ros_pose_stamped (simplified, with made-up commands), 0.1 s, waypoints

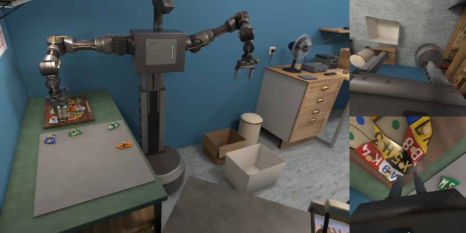R 223 -668 67, 0 0 -100, 45 89 0, 30. L 360 522 257, 0 0 -100, 0 -100 0, 110. Base. Camera 1589 -472 718, -82 33 -46, 35 93 4
right_pose: {position: {x: 0.2233, y: -0.6678, z: 0.0674}, orientation: {x: -0.230, y: -0.973, z: 0.001, w: 0.001}}
right_gripper: {position: 0.0295}
left_pose: {position: {x: 0.3600, y: 0.5219, z: 0.2568}, orientation: {x: -1.000, y: 0.000, z: 0.000, w: 0.000}}
left_gripper: {position: 0.1100}
base: {forward: 0.0000, left: 0.0000, turn_left: 0.000}

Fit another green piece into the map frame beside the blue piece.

right_pose: {position: {x: 0.3171, y: -0.6178, z: 0.0674}, orientation: {x: -0.230, y: -0.973, z: 0.000, w: 0.001}}
left_pose: {position: {x: 0.3595, y: 0.5221, z: 0.2570}, orientation: {x: -1.000, y: 0.000, z: 0.000, w: 0.000}}
base: {forward: 0.0001, left: 0.0000, turn_left: -0.001}
